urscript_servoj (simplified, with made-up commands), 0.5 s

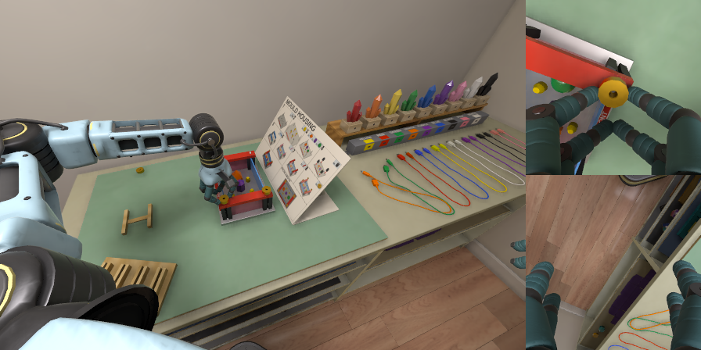R joints -25 119 30 107 116 -85 -46, 431 -340 274, 0 0 -100, 24 97 0, 112, tips 19 -66 131, 19 66 131, -19 66 131, -19 -66 131. L joints 100 74 -110 112 -92 79 -167, 426 332 118, 0 0 -100, -91 42 0, 23, tips 19 19 131, 19 -20 131, -19 -7 127, -19 6 127. Torso joints 701. Base. Head 27 45. Camera 125 36 604, 63 32 -71, 45 -89 0
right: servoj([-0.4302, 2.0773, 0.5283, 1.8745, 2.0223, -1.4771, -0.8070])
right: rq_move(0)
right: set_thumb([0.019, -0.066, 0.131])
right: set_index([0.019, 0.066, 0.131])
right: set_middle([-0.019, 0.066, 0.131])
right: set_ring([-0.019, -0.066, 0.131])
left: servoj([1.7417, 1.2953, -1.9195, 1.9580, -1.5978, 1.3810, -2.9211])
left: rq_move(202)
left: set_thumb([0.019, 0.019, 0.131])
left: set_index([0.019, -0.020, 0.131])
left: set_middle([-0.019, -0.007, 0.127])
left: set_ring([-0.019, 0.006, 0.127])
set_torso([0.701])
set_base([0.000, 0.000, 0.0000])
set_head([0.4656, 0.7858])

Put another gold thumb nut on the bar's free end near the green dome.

right: servoj([-0.4300, 2.0764, 0.5276, 1.8755, 2.0214, -1.4765, -0.8067])
left: servoj([1.7514, 1.3492, -1.9309, 2.0380, -1.6263, 1.3890, -1.9756])
left: rq_move(182)
left: set_thumb([0.019, 0.024, 0.131])
left: set_index([0.019, -0.023, 0.131])
left: set_middle([-0.019, -0.015, 0.128])
left: set_ring([-0.019, 0.015, 0.128])
set_base([0.000, 0.000, 0.0001])
